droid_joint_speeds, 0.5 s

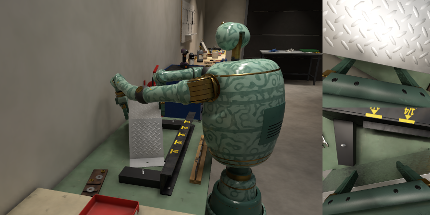R joints 95 -9 -91 56 123 -108 43, 517 83 170, -2 -2 -100, -84 55 0, 110. L joints 81 18 -45 35 105 -128 112, 634 261 155, -11 -17 -98, -83 55 -1, 110. Torso joints 311. Base. Camera -628 1023 667, 74 -60 -31, -63 -77 0

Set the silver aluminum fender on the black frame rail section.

[-0.04, -0.14, 0.01, -0.26, -0.05, 0.02, -0.12, 0.00, -0.07, 0.03, 0.01, 0.16, 0.08, -0.05, 0.13, 0.00, 0.000, 0.000, 0.000, 0.000]
